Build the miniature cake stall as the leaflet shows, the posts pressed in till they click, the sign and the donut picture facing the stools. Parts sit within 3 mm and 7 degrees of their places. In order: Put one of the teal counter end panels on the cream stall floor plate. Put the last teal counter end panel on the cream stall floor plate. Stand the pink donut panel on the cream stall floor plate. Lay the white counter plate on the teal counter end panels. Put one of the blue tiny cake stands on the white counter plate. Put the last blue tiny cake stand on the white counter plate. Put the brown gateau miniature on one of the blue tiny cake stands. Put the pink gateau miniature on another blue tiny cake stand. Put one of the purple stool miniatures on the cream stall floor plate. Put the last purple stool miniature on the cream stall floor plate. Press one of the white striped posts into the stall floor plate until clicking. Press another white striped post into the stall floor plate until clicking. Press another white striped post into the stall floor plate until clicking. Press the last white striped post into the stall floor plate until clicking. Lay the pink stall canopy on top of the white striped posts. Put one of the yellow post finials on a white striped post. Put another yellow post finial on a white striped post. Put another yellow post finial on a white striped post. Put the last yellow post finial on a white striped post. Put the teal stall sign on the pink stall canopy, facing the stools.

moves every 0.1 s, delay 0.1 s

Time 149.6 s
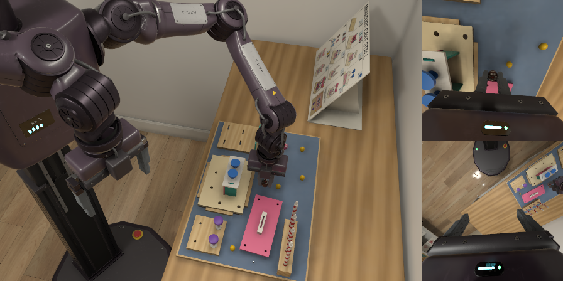C551 R457653346500600500569500572110e378562336 L537766427501600500597499477020e505653479

L485464506
L477466509
L468475513
L463485515
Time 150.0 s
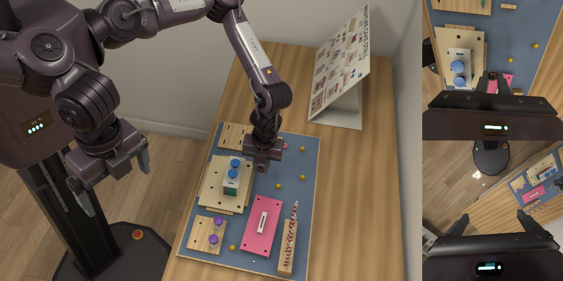C551 R457653346500600500569500572110e378562336 L531751430501600500597499477020e503643487

L464494514
L470501512
L480505508
L489506504
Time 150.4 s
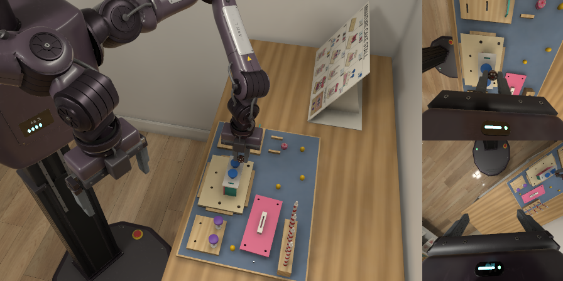C551 R457653346500600500569500572110e378562336 L517748436501600500597499477020e498635493

L494506501
L497504500
hold
hold
